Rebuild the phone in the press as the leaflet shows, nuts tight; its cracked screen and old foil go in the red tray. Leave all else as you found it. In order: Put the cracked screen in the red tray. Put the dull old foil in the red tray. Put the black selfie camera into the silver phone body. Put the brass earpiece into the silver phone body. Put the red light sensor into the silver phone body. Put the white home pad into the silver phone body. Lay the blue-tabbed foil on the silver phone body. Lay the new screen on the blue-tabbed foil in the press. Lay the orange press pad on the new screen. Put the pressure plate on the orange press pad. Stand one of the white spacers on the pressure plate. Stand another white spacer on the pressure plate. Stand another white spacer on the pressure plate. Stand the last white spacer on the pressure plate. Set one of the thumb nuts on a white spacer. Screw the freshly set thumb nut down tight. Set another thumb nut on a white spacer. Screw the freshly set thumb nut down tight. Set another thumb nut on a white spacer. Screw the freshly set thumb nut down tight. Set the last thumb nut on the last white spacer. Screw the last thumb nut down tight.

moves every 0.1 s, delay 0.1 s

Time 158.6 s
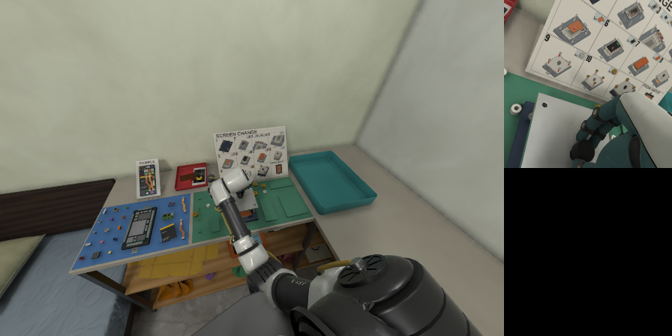C541 R488649375501600501514499599017t514529624i524561625m505561626r490543556l478542551e511630281 E468540

R500502499
R501499499
hold
hold
hold
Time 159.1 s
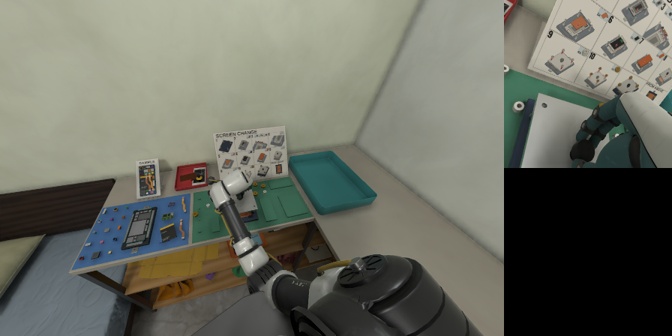C541 R487652375501600501514499599017t514529624i524561625m505561626r490543556l478542551e511631280 E468540

R499500499
R499504499
R500509498
R500509499
R500509498
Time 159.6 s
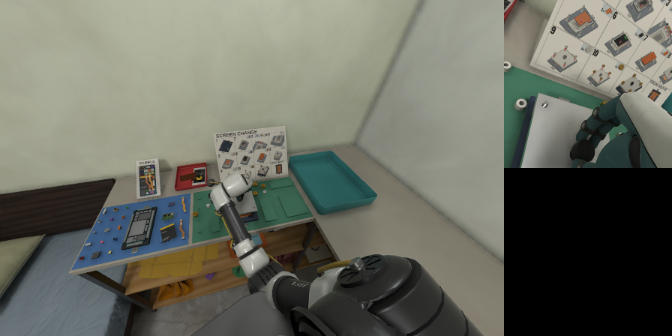C541 R487655375501600501514499599017t514529624i524561625m505561626r490543556l478542551e512631279 E468540

R500505499
R500501498
hold
Rt502527490m501485493
R499497499
R499499499t501521493i498489496m500489495
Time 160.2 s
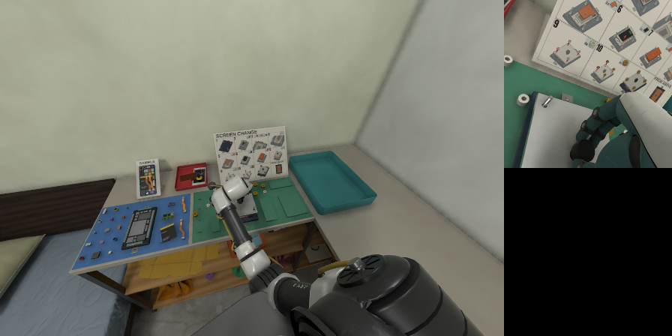C541 R487658375501600501514498599017t514529624i524561625m505561626r490543556l478542551e513632278 E468540

Rt500507498i499496499m499496498
Rt500499500i500501500m498501500
Rt500497500i500503500m499503500
Rt500496500i500505500m499505500
Rt500494500i500510500m500510500r500500503l500499504
